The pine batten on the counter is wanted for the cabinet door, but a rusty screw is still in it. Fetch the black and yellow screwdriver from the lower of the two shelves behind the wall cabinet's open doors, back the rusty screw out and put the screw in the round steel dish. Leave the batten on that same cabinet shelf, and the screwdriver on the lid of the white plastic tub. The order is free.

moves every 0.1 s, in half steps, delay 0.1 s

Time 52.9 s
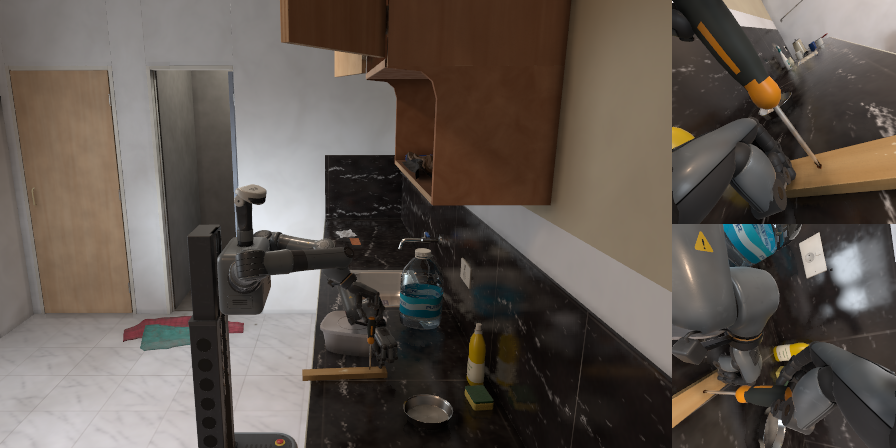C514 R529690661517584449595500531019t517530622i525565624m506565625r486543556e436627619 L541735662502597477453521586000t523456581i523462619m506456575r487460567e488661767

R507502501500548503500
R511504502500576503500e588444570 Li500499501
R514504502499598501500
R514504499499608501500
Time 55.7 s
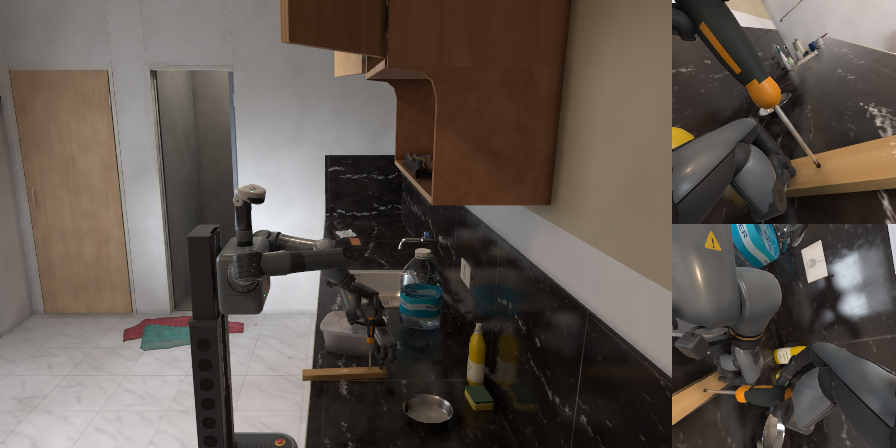C514 R529690661518584449594500534019t518529622i525565624m506564625r486543556e435628618 L541735663502597477453521586000t523459581i523458622m506456575r487460567e488661767

R503502500500502500500 Lt500498499
Lt500499499i500501499
hold
R504502501500502500500
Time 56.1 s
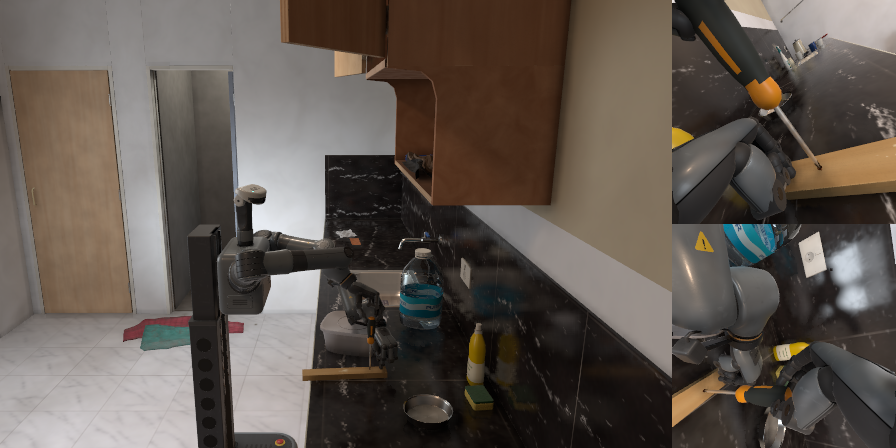C514 R529690660517584449595500531019t517529622i525565624m506565625r486543556e436627619 L541735662502597477453522586000t523457581i523459621m506456575r487460567e488661766

R506502503499522501500 Li500501500
R507502501500546503500 Li500502499
R510504501500576503500e583448566
R513504501499598501500e604450590 Li500502499
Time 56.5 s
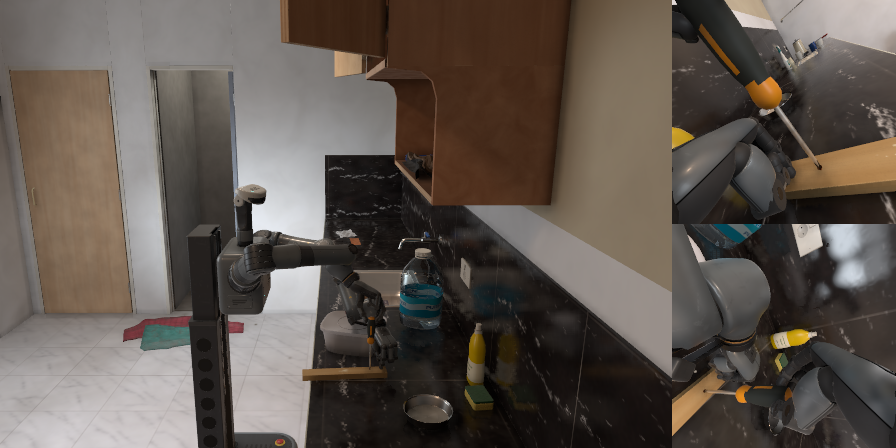C514 R530690660503585447600501506019t517529622i525564624m506565625r486543556e442623623 L541735662502597477453522586000t523456581i523459621m506456575r487460567e488661767

R514502499499608501500e605470596 Li500503499
R513504498499610501500e596494588
R511504494500610503500e585514579
R510504493500610503500
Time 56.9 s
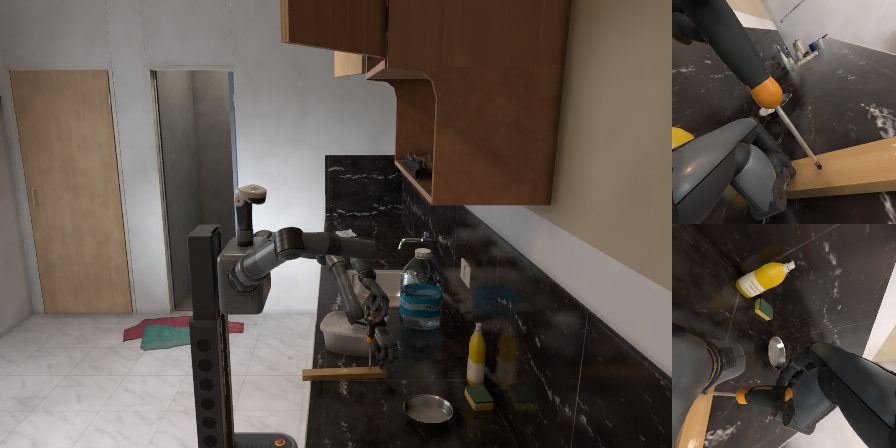C514 R531690660464584461574500433019t516529622i525564624m506565625r486543556e463616641 L541735662502597476453522586000t523457581i523459621m506456575r487460567e488661767

R507504490500610503500
R505504488500606503500
R504504490500588503500e534528534 Li500502499
R501504493501562501500e520502537
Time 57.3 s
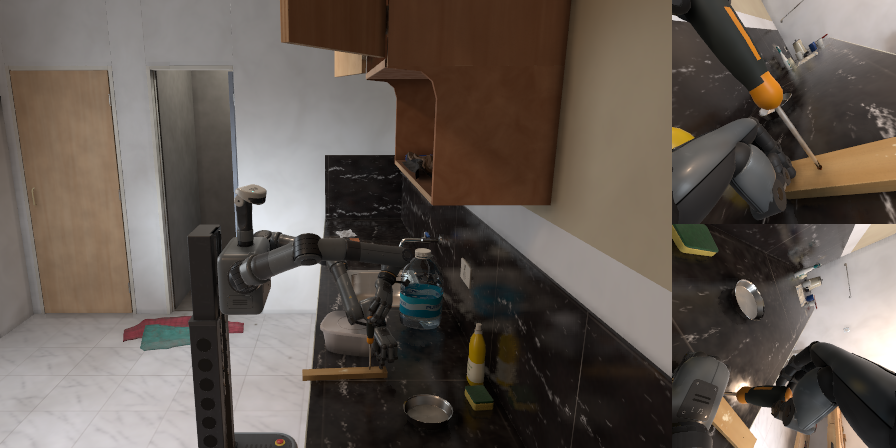C514 R531690660446584498503500400019t515529622i525564624m506565625r486543556e477624652 L541735662502597477453522586000t523457581i523459621m506456575r487460567e488661767

R503510497503534500500t508542479i498480493 Li500501499
R504516498503508500500
R503516500503478500500e494486503 Li500501499
R503516503503450500500
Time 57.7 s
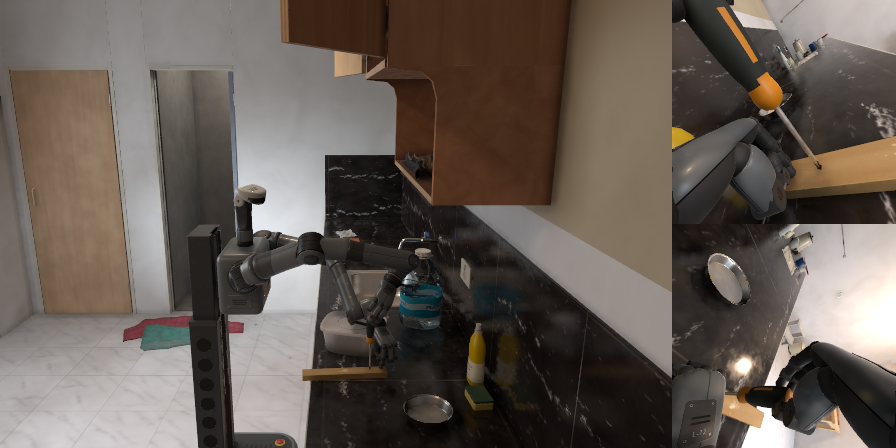C514 R531690659446584508484499401019t514528623i525563624m506564624r486543556e480625657 L541735662502597477453522586000t523456581i523458621m506456575r487460567e488661767

R499516507503418500500 Li500502499
R498516509503394500500
R495518506503384500500e440462442 Li500503499
R493518505504382501500e431488412 Li500504498
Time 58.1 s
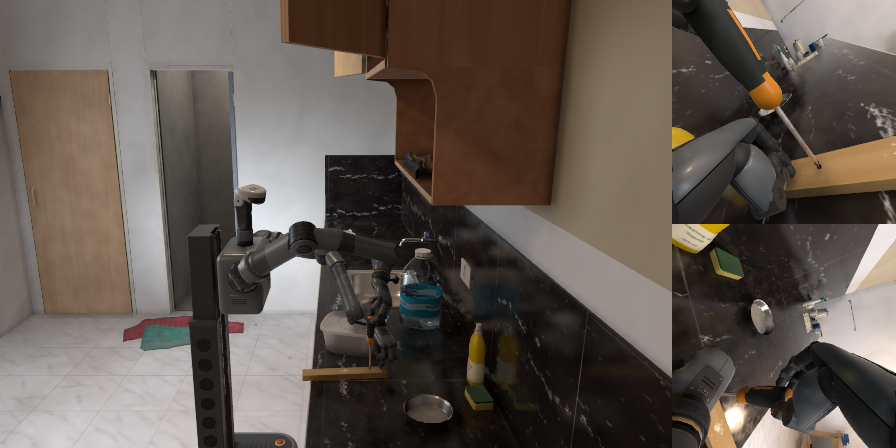C514 R531690661455584469555499417019t517529622i525564624m506564624r486543556e470614652 L541735663502597476453522586000t523456581i523457622m506456575r487460567e488661766

R493516502503380500500e419502399 Li500505498
R492518500503378500500e406524386 Li500506497
R487516499501378501500e390546380
R487516496501384501500
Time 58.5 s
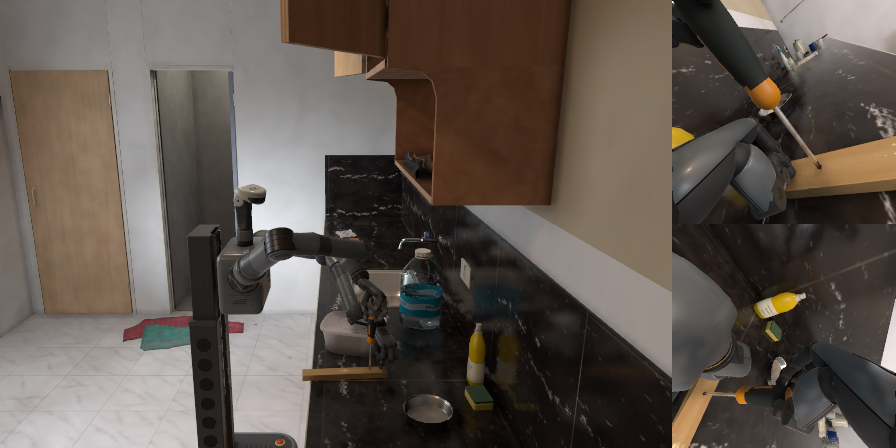C514 R531690661488584448598500478019t518529622i525565625m506565625r486543556e456615636 L541735662502597476453522586000t523456581i523459621m506456575r487460567e488661766

R490516493501404501500
R494514495500430500500
R500508497500470500500
R503504500501504501500t504540480i498477491
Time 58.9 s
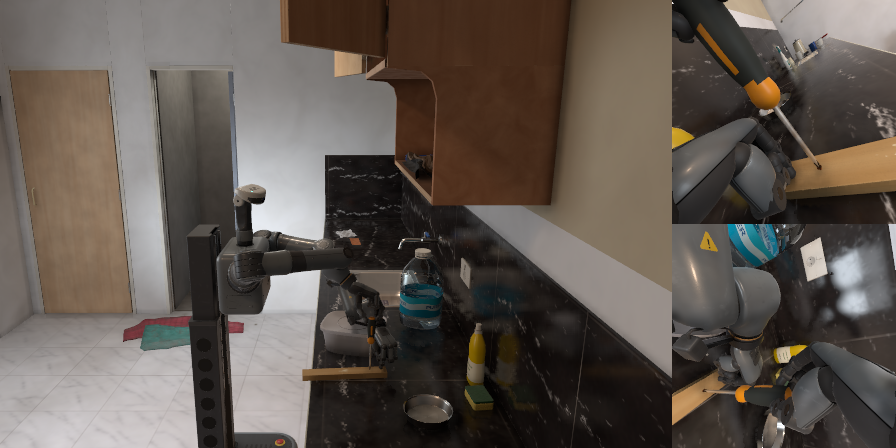C514 R529690660519584450593500536019t519530622i525565625m506565625r486543556e435627618 L541735662502597477453522586000t523456581i523460621m506456575r487460567e488661766

R504502501
R504502501500502500500
hold
R500502500
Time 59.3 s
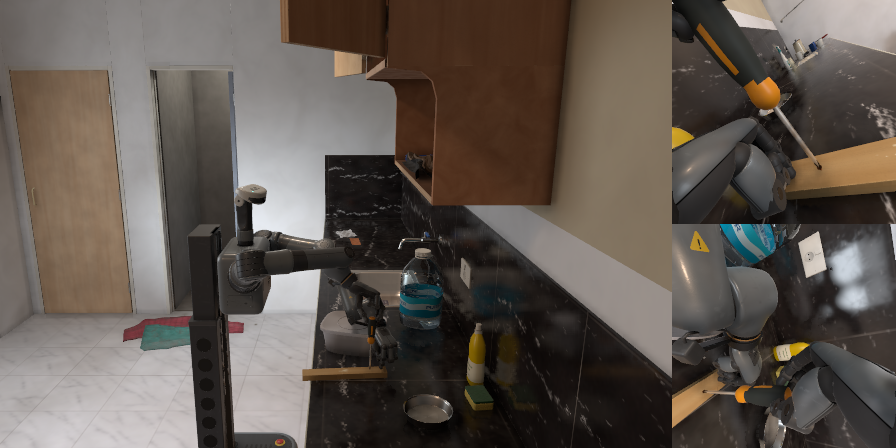C514 R530690661516585449595500531019t518530622i525565625m506565625r486543556e436627619 L541735662502597477453522586000t523456581i523460620m506456575r487460567e488661766

R501502501499502501500
R504502501499522501500
R507502501499546501500e553460540
R510504501499574501500
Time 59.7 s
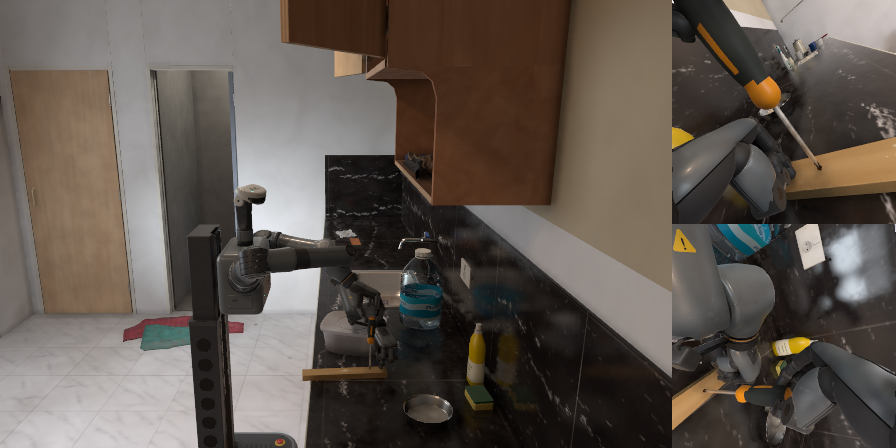C514 R530690660510585448598500519019t518530622i525565625m506565625r486543556e438625620 L541735662502597477453522586000t523456581i523460620m506456575r487460567e488661766

R513504501499598501500
R513504501499608501500
R513504498499610501500e597490592
R511502494500610503500t507541479i498480492
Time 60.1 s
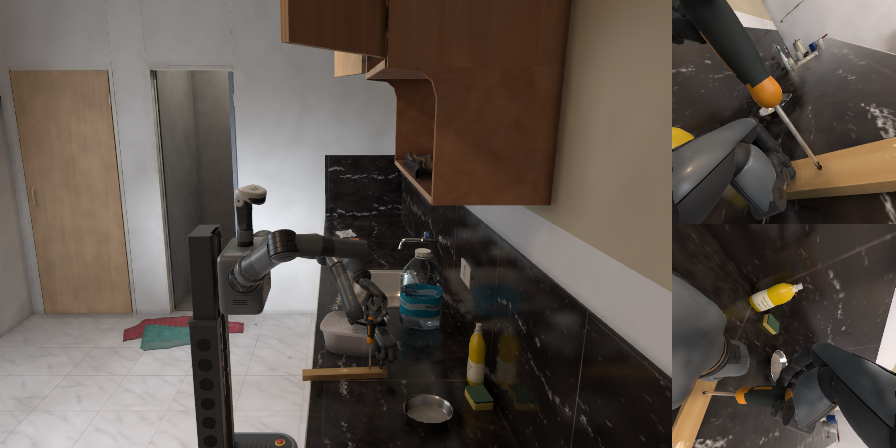C514 R531690660473585454586500449019t516529623i525564624m506565625r486543556e458617637 L541735662502597476453522586000t523456581i523460620m506456575r487460567e488661766

R510502493500610503500
R508504491500610503500
R504504490500606503500
R502504491500586503500e533524535
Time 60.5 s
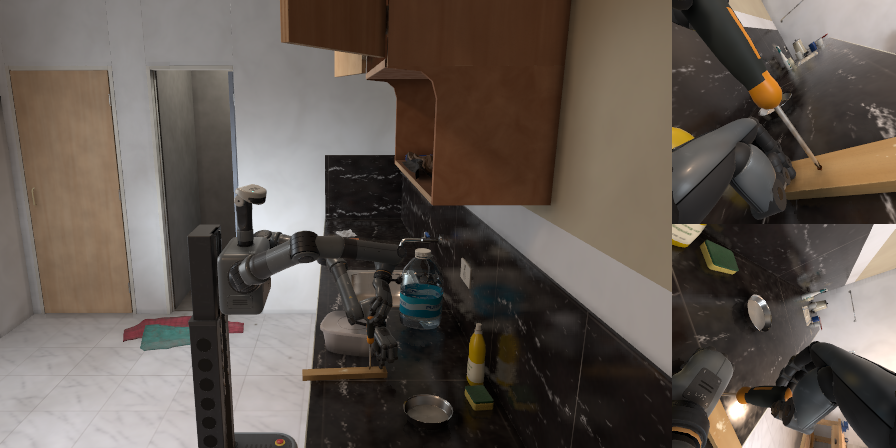C514 R531690660446584494511500401019t516529623i525564624m506565625r486543556e477625652 L541735662502597477453522586000t523456581i523460620m506456575r487460567e488661766

R501504493501562501500e519500539
R503510497500534500500 Li500502499
R503516500501506501500
R501516501503476500500
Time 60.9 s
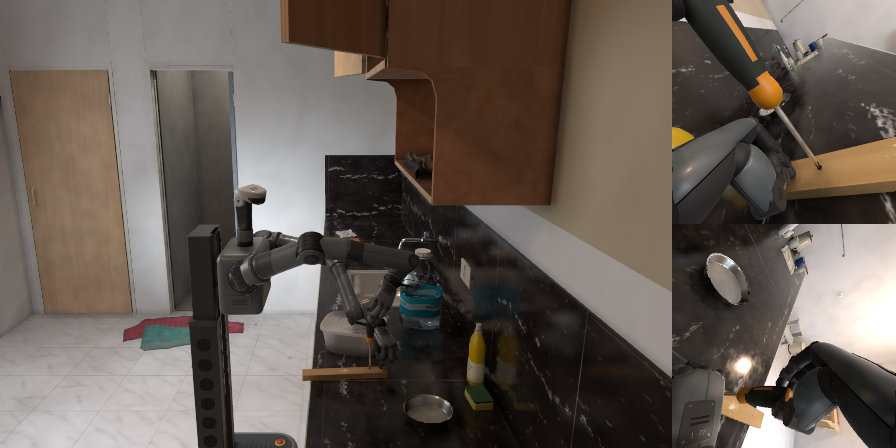C514 R531690659447584509482499402019t515529623i525563624m506565625r486543556e479625658 L541735662502597477453522586000t523456581i523460620m506456575r487460567e488661766

R500516503503450500500t509542479e481470497
R500516506503420500500e466454490
R500516508503394500500
R495518509503382500500t507541479i498480492e438464440
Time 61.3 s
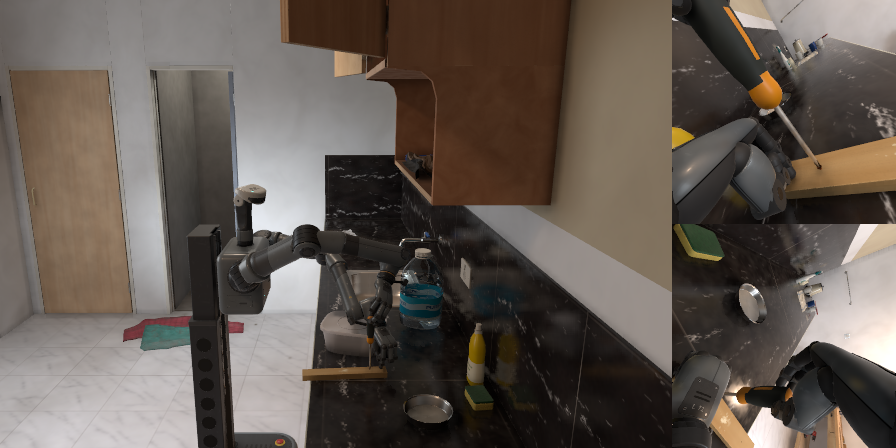C514 R531690660449584480536500407019t517529623i525564624m506564624r486543556e473616656 L541735663502597476453522586000t523456581i523460620m506456575r487460567e488662766

R492516506503380500500e431488409
R492516500503380500500
R492518500503378500500e405522388
R489516500503378500500e390548380
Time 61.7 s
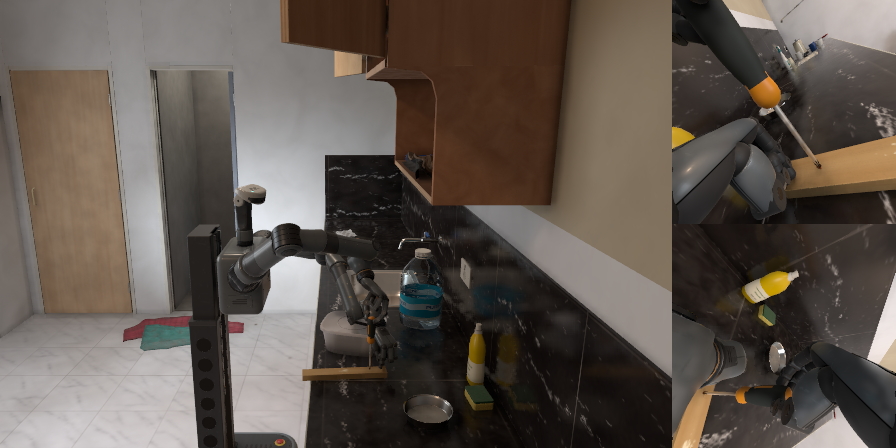C514 R531690661477584451590500457019t518530622i525565624m506565625r486543556e461614642 L541735663502597477453522586000t523457581i523461620m506456575r487460567e488662767

R487516496500384500500e379564389 Li500501500
R491516495500404500500e393566415
R496514496500430500500e421558444
R500508497500470500500e464526477
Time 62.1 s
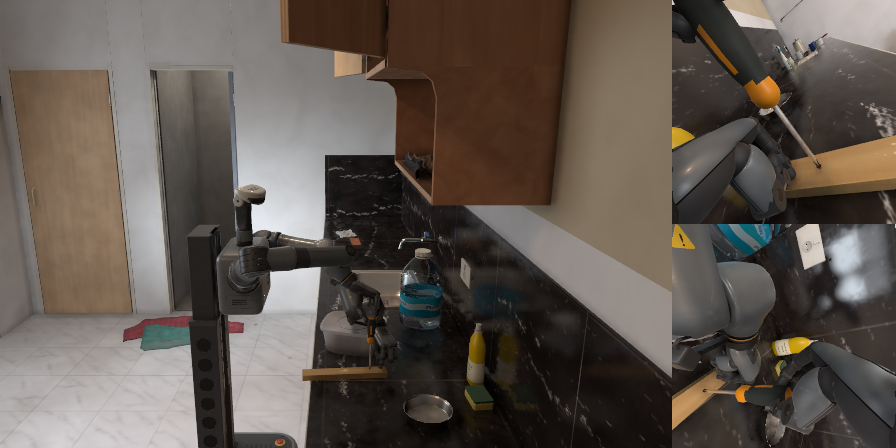C514 R529690661518584449594500534019t519530622i525565624m506565625r486543556e435627619 L541735663502597477453521586000t523457581i523461620m506456575r487460567e488661767

R503502500501502501500
R506502503501508501500
R504502501500502500500 Li500499500
hold
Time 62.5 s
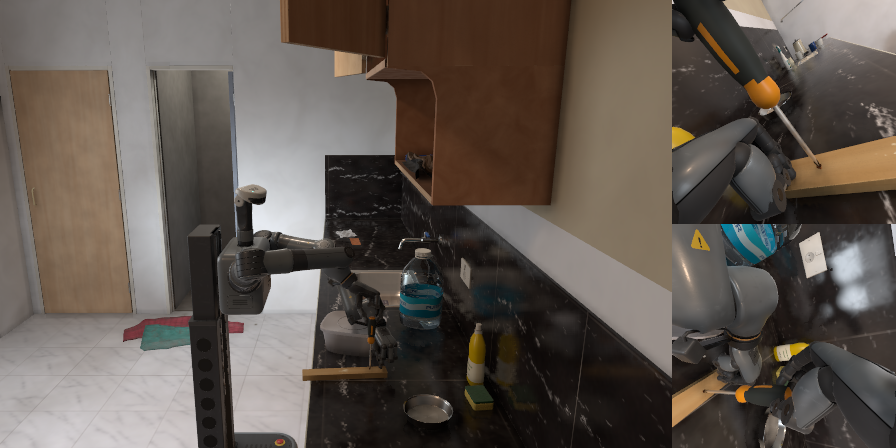C514 R530690661516585449595500531019t518530622i525565624m506565625r486543556e436626619 L541735663502597477453521586000t523457581i523461620m506456575r487460567e488661767

Li500498501
R503502500500502500500 Li500497502
R504502501500522500500
R509502502499546501500
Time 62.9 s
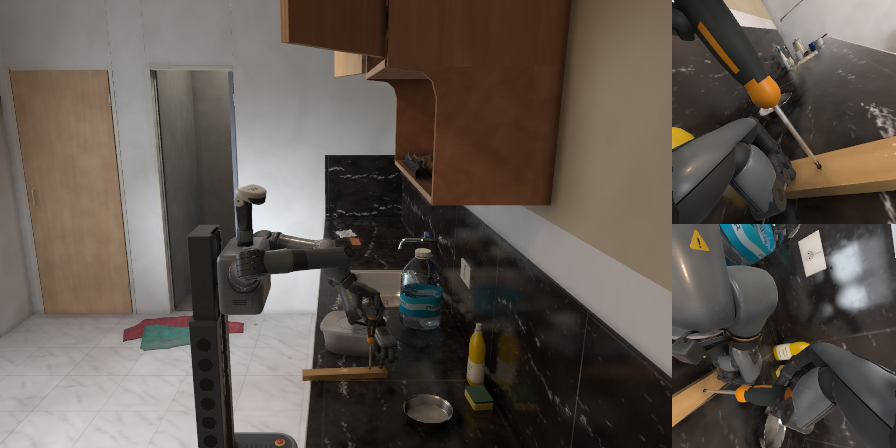C514 R529690661513585448597500524019t518530622i525565624m506565625r486543556e438625620 L541735663502597477453521586000t523458581i523460621m506456575r487460567e488661767

R513504501499574501500
R514504499499598501500 Li500497501
R514504499499608501500e606468597
R514504497499610501500e596490591 Li500497501
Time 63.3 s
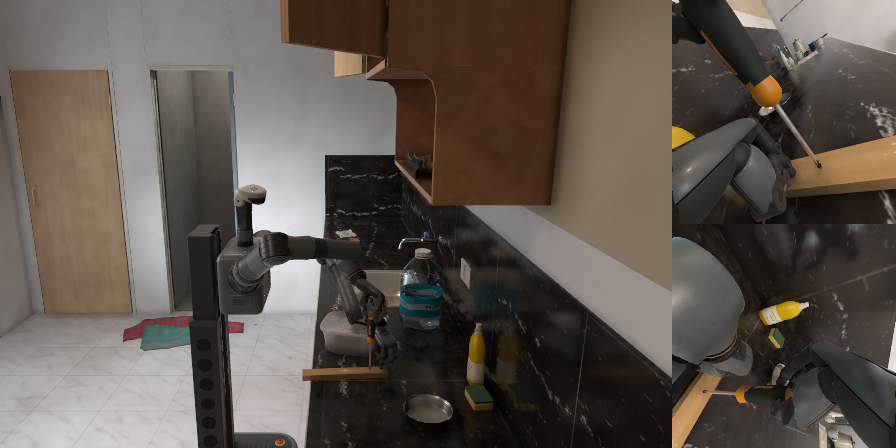C514 R530690661482584449595501468019t517530622i525565624m506565625r486543556e453618632 L541735663502597477453521586000t523458581i523457622m506456575r487460567e488661767

R511504491500610503500e584512577 Lt501498499i500498500
R509504490500610503500 Li500497500
R508504488500610503500
R505504488501606501500 Li500496501
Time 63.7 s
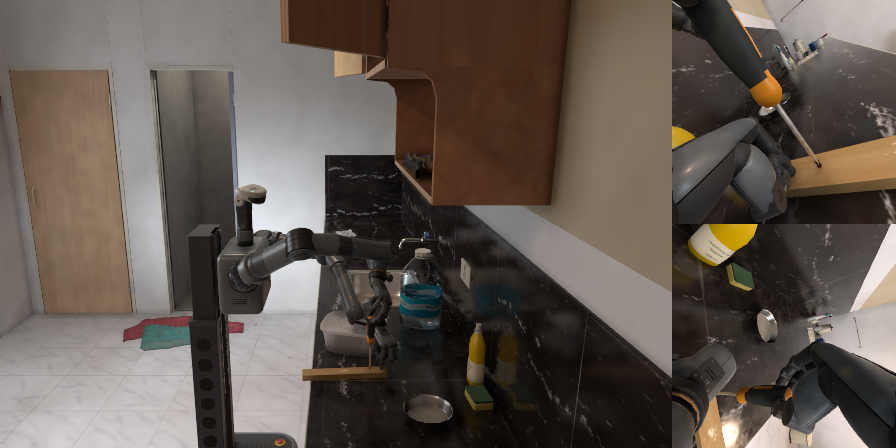C514 R531690660448584484530500405019t517530622i525565624m506565625r486543556e474622651 L541735663502597477453521586000t523458581i523457622m506456575r487460567e488661767

R504504490501586501500e531526534
R502506491501562501500e519502539 Li500495501
R503510494500534500500e511500524 Li500495502
R504516496500508500500e505502507 Li501494502
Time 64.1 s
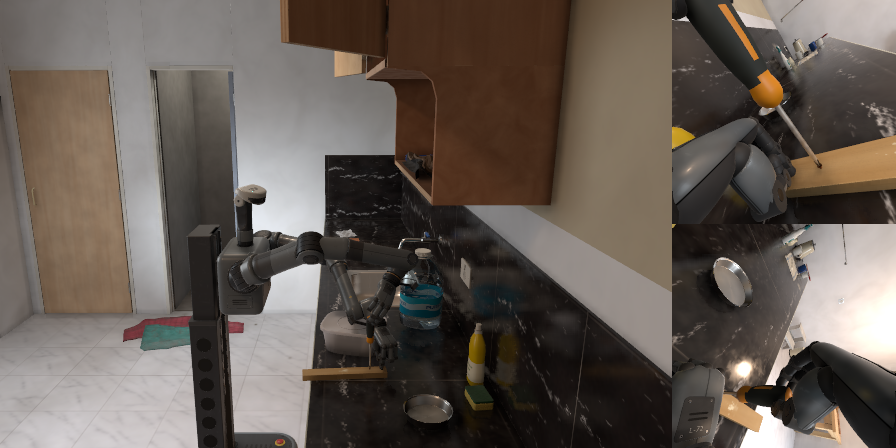C514 R531690660446584509483499402019t516529622i525564624m506565625r486543556e479625658 L541735663502597477453522586000t523458581i523456623m506456575r487460567e488661767

R504516498503478500500e493490499 Li501494502
R503516500504450498500t509542479i498481493e481474494 Li501493502
R500516503503420500500e467456486
R497516506503394500500e451450468
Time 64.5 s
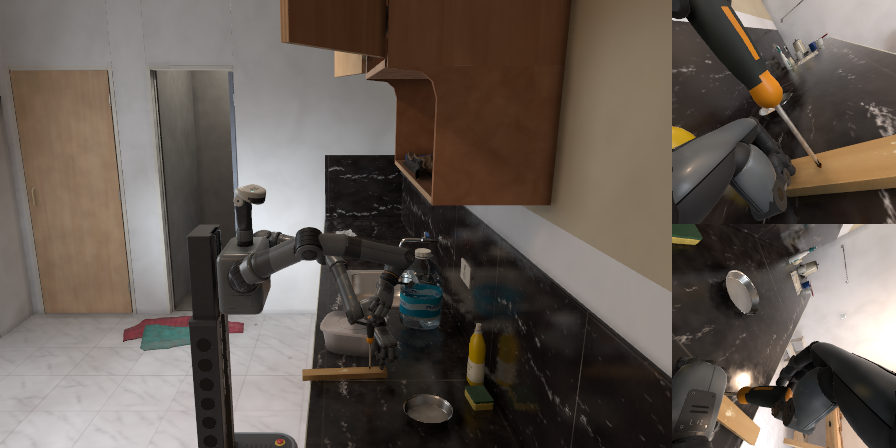C514 R531690660447584490516499401019t516529623i525564624m506565624r486543556e476619658 L541735663502597477453522586000t523457581i523454623m506456575r487460567e488661767

R495518506503384500500e439466439 Li501492502
R494518503504382501500t505541479i498479492e431490412
R493518499503380500500e419502399
R491518498503380500500e406522386 Li501493502
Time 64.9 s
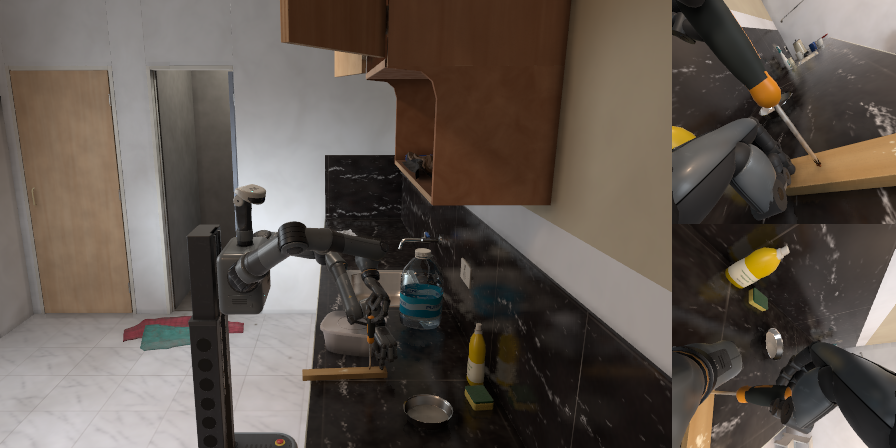C514 R531690661467584457579500439019t519530622i525566624m506565625r486543556e466614647 L541735663502597477453522586000t524457581i523453624m506456575r487460567e488662767

R490516496501380501500
R490516493501382501500
R491516495500402500500 Li501492502
R494514495501430499500
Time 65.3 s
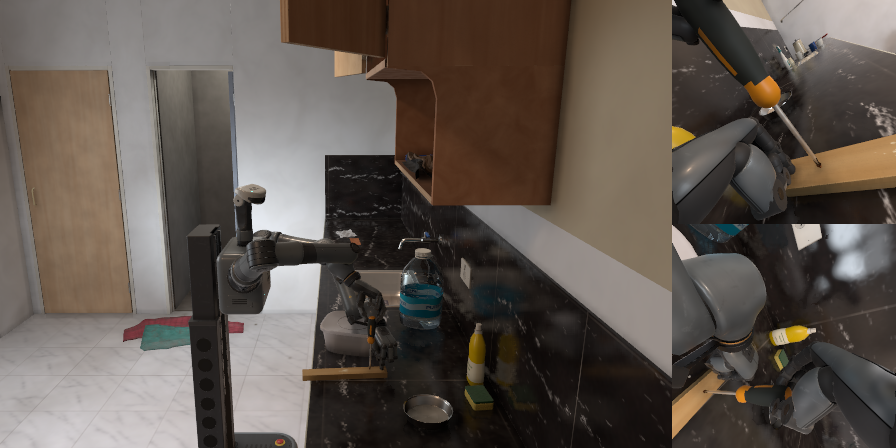C514 R530690661513584447597500524019t519530622i525566624m506565625r486543556e439625621 L541735663502597477453522586000t524457581i524452624m506456575r487460567e488661767

R501508496501470501500
R506502497501504501500
R506502500500510500500
hold
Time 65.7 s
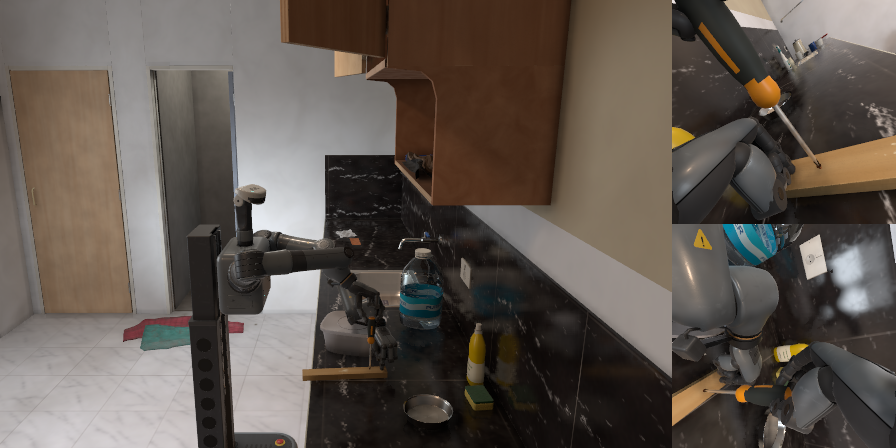C514 R530690661516585449595500531019t519530622i525565624m506565625r486543556e435627619 L541735663502597477453522586000t524457581i524452624m506456575r487460567e488661767

hold
hold
R504502501500522500500
R507502504499548501500e558456543
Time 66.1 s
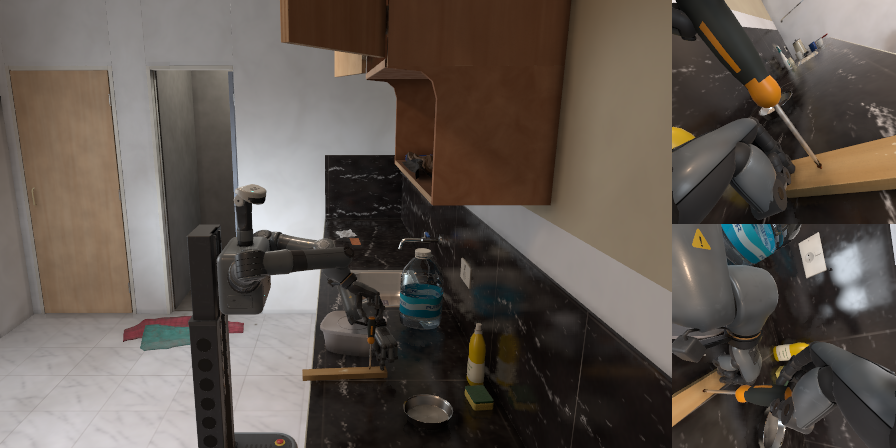C514 R529690660513585448597500525019t518530622i525565624m506565625r486543556e438625620 L541735663502597477453522586000t524457581i524452624m506456575r487460567e488661767

R513502504500576503500e588444570
R516502501500598503500e604450590
R514504499499608501500
R511504497499610501500 Li500494502
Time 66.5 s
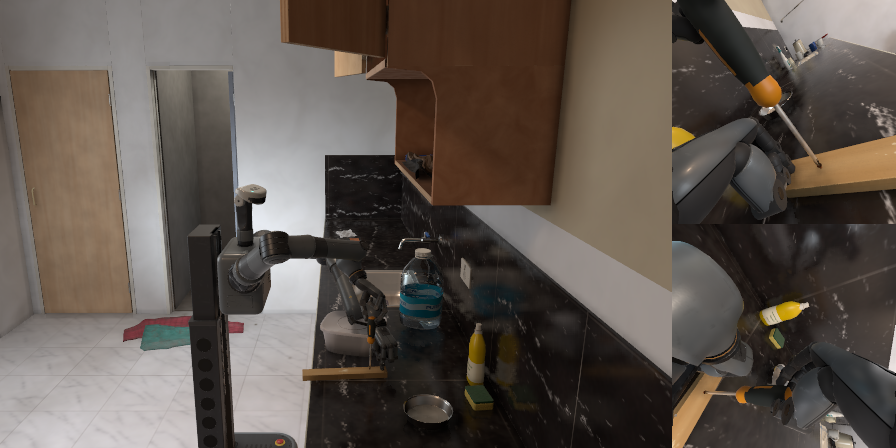C514 R530690661482585450595501468019t518530622i525565624m506565625r486543556e453617632 L541735663502597477453522586000t524457581i524451624m506456575r487460567e488661767

R511504494499610501500
R511504491500610503500 Li500495501
R508504488500608503500 Li500497501
R507504487500606503500e548542539 Li500496501
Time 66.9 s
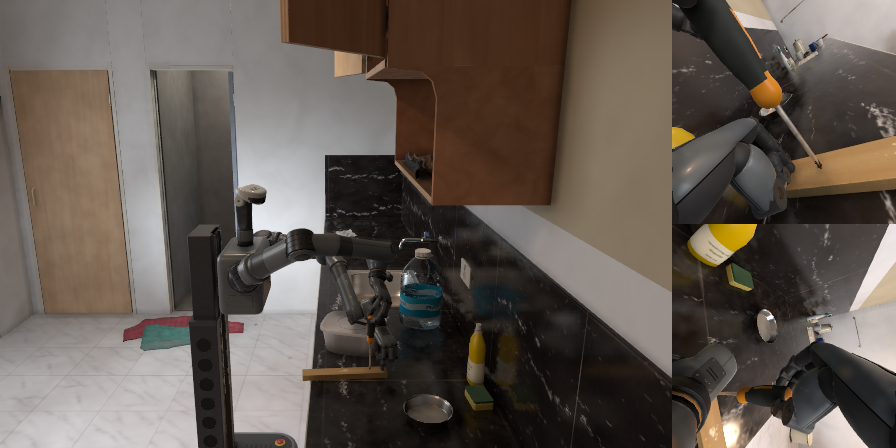C514 R531690660449584484530500405019t517530622i525565624m506565625r486543556e474622651 L542735663502597476453522586000t524456581i524450624m506456575r487460567e488661767

R504504490501586501500e533522538 Li501494502
R502504491501562501500e518502536 Li500497501
R503510494501532501500t507541479e509500522 Li500497501
R503516497503506500500e503500506
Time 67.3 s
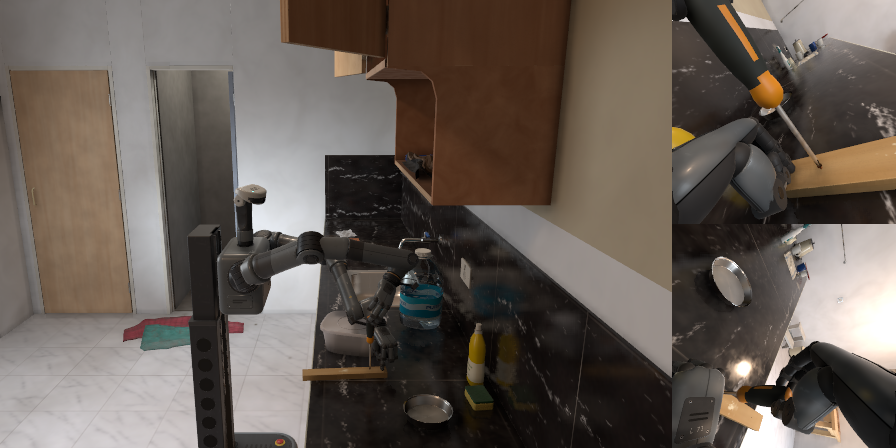C514 R531690660446584509482499402019t517529622i525564624m506565625r486543556e480625658 L542735663502597476453522586000t524456581i524451625m506456575r487460567e488661767

R503516500503478500500 Li500499500
R503516503503450500500
R502516504503418500500
R497516506503394500500 Li500503499
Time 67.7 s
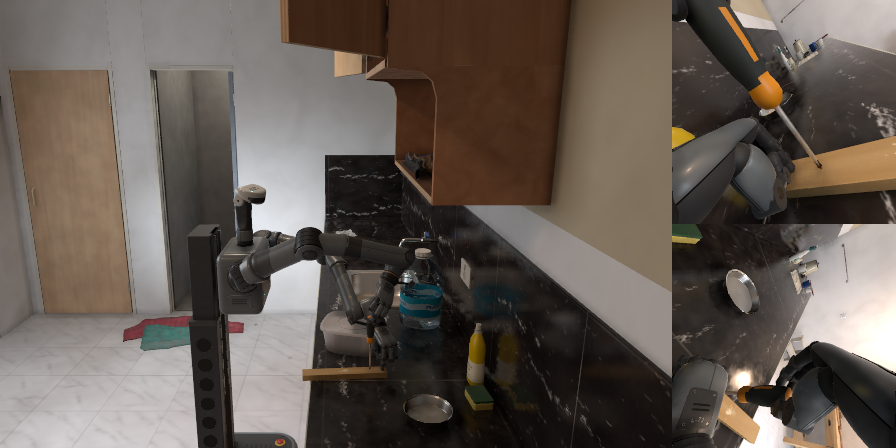C514 R531690660446584491516500401019t518529622i525565624m506565625r486543556e476619658 L542735663502597476453522586000t524456581i524450624m506456575r487460567e488661767

R493516507503382500500e438462440 Li500502500
R493516505503380500500e430486411 Li500503499
R493516502503380500500e419500399
R492516500503378500500e406522386 Li500502499
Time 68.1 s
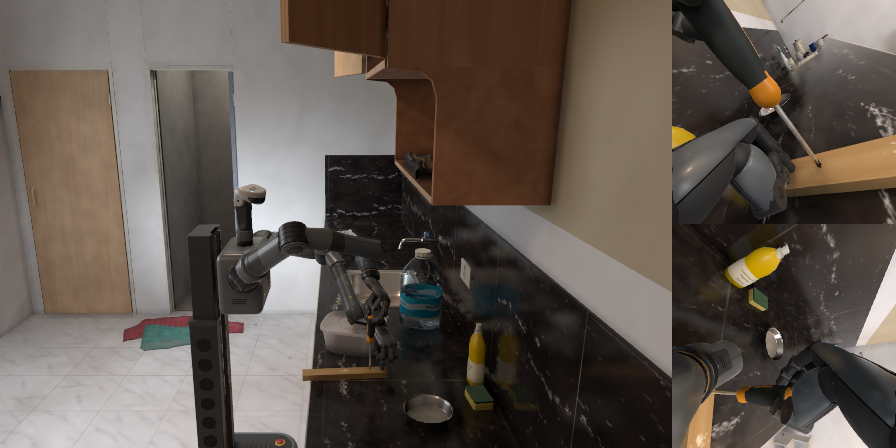C514 R531690661466584457579500438019t519530622i525565624m506565625r486543556e466614647 L541735663502597476453522586000t524456581i524451624m506456575r487460567e488662767

R489516498501378499500
R488516495501384499500
R490514496500404500500t504540480
R496514496500430500500
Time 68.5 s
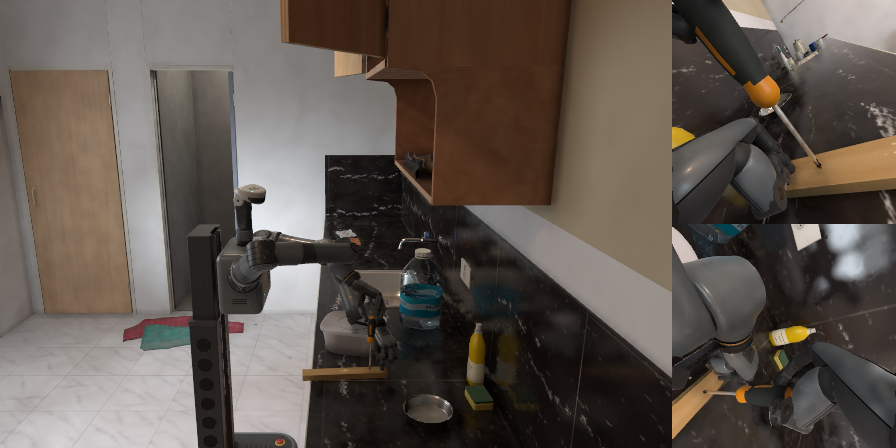C514 R530690661509584447599500517019t519530622i525566624m506565625r486543556e444621625 L541735663502597476453522586000t524457581i524452624m506456575r487460567e488662767

R501508499500470500500
R503502500500502500500
R504502501500508500500
hold
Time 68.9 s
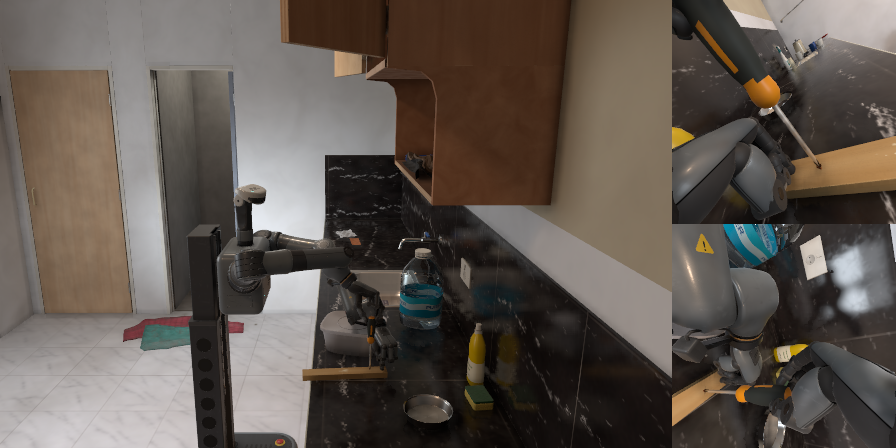C514 R529690661516584449595501531019t519530622i525566624m506565625r486543556e435627619 L541735662502597476453522586000t524457581i523453624m506456575r487460567e488661767

hold
R504502501500520500500
R509502502500548500500 Li500499501
R513502504499576501500e584446569
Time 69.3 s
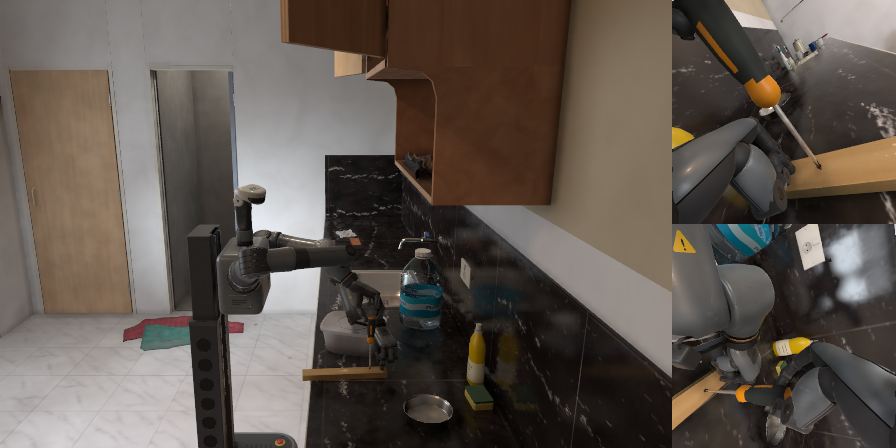C514 R529690661510585448598501519019t519530622i525565624m506565625r486543556e438625620 L541735662502597477453522586000t524457581i523453624m506456575r487460567e488661767

R514502502499596501500e601448591 Li500499500
R514502499497608500500e605468596 Li500501500
R514502497499610501500e597494589 Li500499500
R511502494499608501500e582514576
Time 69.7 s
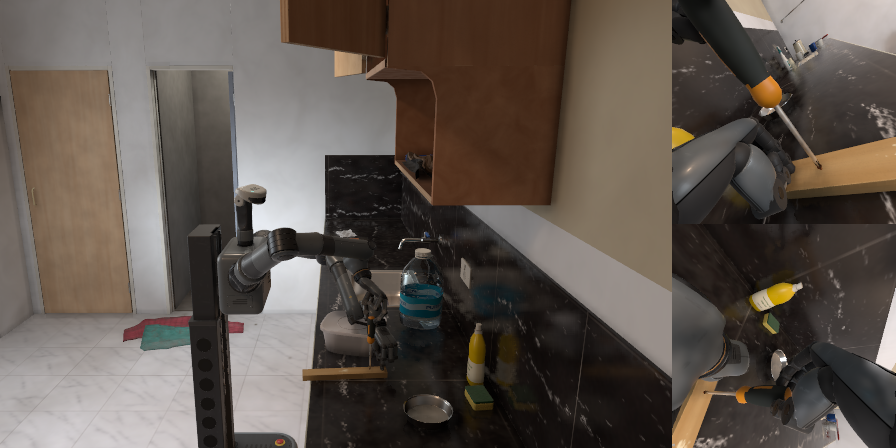C514 R531690661472584454586501449019t518530622i525565624m506565625r486543556e458616637 L541735662502597476453522586000t524456581i524452624m506456575r487460567e488661767

R510502493499608501500e572530563 Li500501500
R508502491499608501500e561542548 Li500498501
R505502488500606503500e550546535 Li500499501
R505504488500586503500e533526535 Li500502499
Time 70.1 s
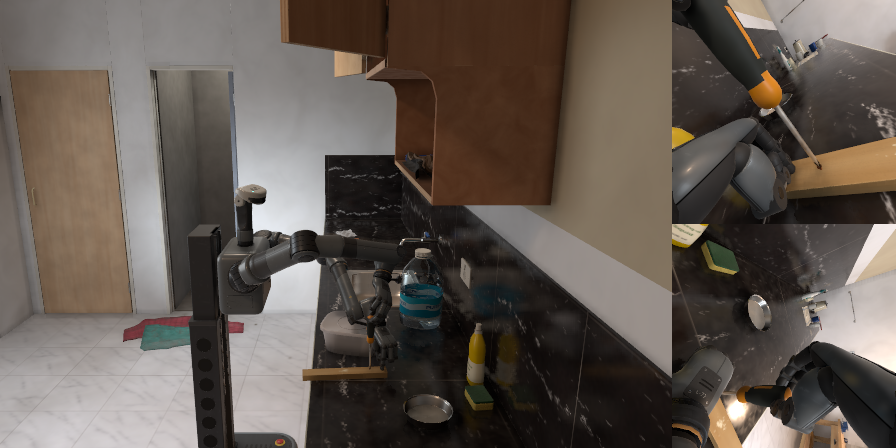C514 R531689660447584489520500402019t518529622i525565624m506565625r486543556e474621651 L541735662502597476453522586000t524456581i524452624m506456575r487460567e488661767

R504504490500562500500e518504536
R503508494501532499500e509498522 Li500503499
R503514497501506499500t507542478i498480492 Li500501500
R503516500501476499500
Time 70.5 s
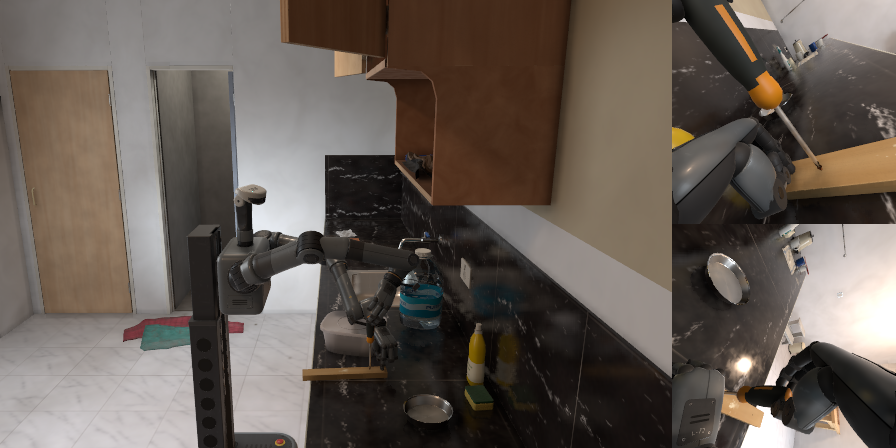C514 R531690660447584509482500402019t516529623i525564624m506564624r486543556e479624658 L541735662502597476453522586000t524456581i524452624m506456575r487460567e488661767

R503514503501450501500 Li500503499
R500514506503418500500
R499516507503394500500
R496516507503382500500e440462445
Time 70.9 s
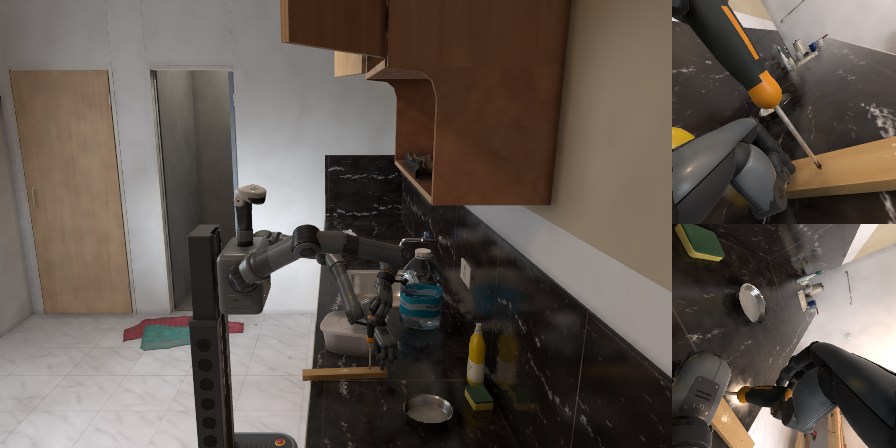C514 R531690660448584486526500403019t517529623i525564624m506564624r486543556e476619657 L541735663502597476453522586000t524456581i524452624m506456575r487460567e488661767

R493516505503380500500t505541479i498479492e430484414 Li500504499
R493516502501378499500e419498399
R492516500501378499500e406522386 Li500505498
R490514499503378500500
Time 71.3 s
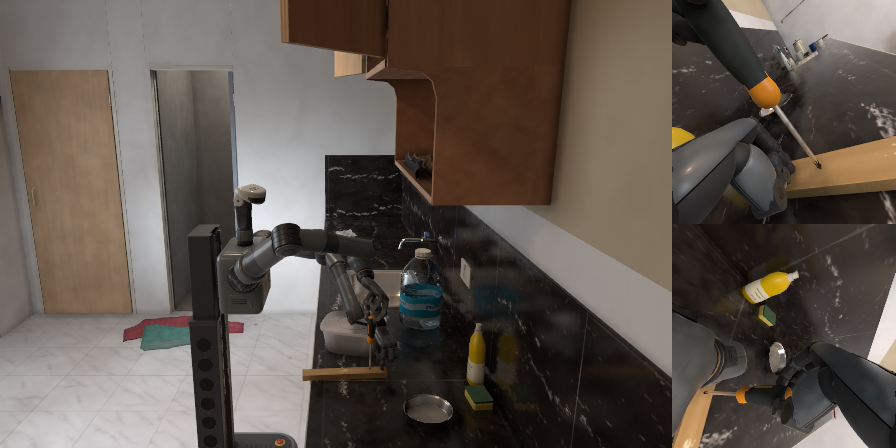C514 R531690661482584449594500467019t519530622i525565624m506565625r486543556e456615636 L541735663502597476453522586000t524456581i524452624m506456575r487460567e488661767

R490514496500384500500 Li500505498
R490514496500404500500
R494512497501430499500 Li500506498
R500506500501470499500
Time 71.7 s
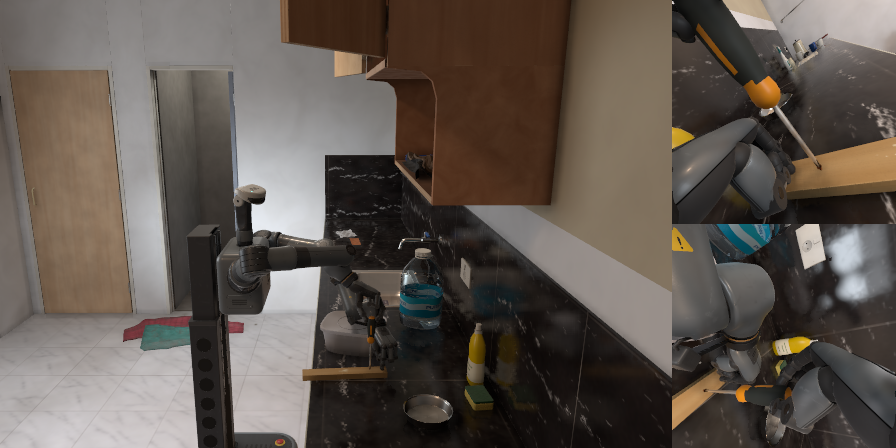C514 R529690661518584449594500533019t519530622i525566624m506565625r486543556e435627619 L541735662502597476453522586000t524456581i523453624m506456575r487460567e488661767

R504502501500502500500
R506500503
R503500503499500499500
hold
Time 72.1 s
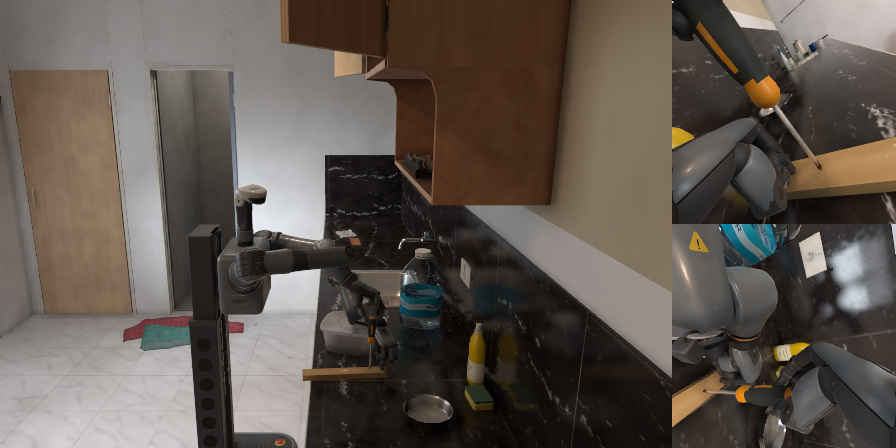C514 R530690661516585449595501531019t519530622i525565624m506565625r486543556e436627619 L542735662502597476453522586000t524456581i523453624m506456575r487460567e488661767

hold
R503500500500498500500 Li500504498
hold
R504502501500512500500
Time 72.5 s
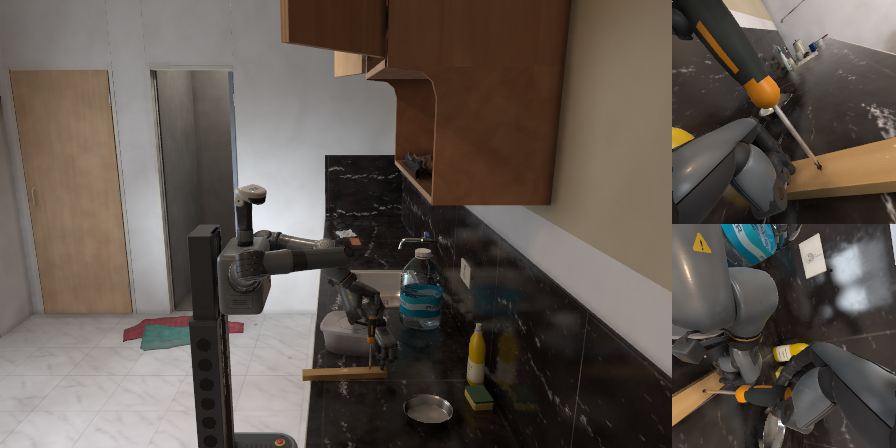C514 R530690661517584449595500531019t519530622i525565624m506565625r486543556e436627619 L542735662502597476453522586000t524456581i523453624m506456575r487460567e488661767

R506502503500534500500 Li500506498
R509504502499562501500e572448555 Li500505498
R511504502499588501500e597444581 Li500505498
R513504501499604501500e607458596 Li500504498
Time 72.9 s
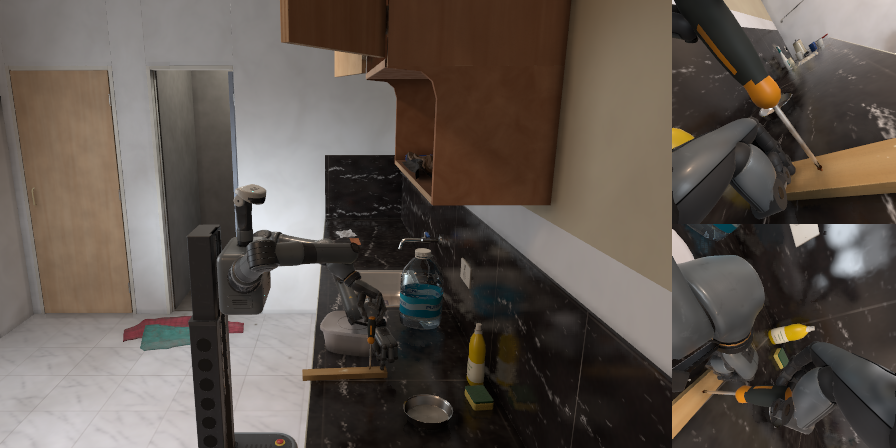C514 R530690660494585447599500489019t517530622i525565624m506565625r486543556e449618629 L542735662502597476453522586000t524456581i523454624m506456575r487460567e488661767

R514504499499610501500e603482595
R513504495500612503500e591504587 Li500504498
R510504493500610503500 Li500503499
R508504491500610503500 Li500502499
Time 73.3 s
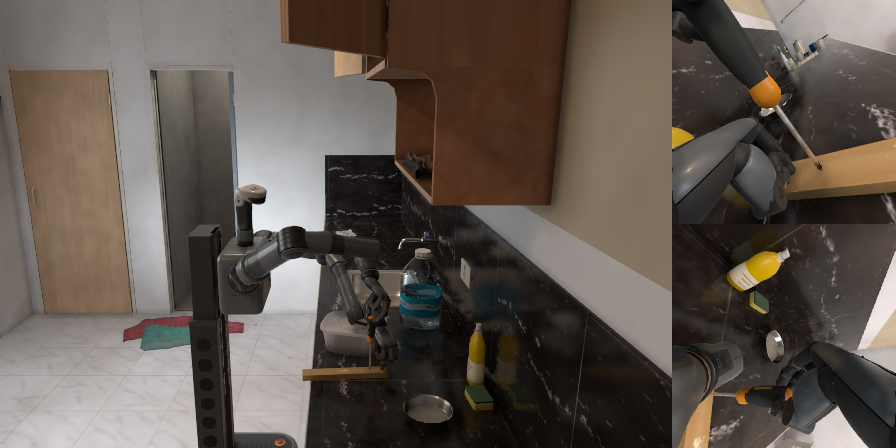C514 R531690660460585465566500425019t517530622i525564624m506565625r486543556e465616644 L542735662502597476453522586000t524456581i523454623m506456575r487460567e488661767

R507504490500610503500
R504504490500598503500e544540535 Li500504498
R501504490502576504500t508541479e526514537 Li500502499
R500508494501548501500e514502529 Li500501499
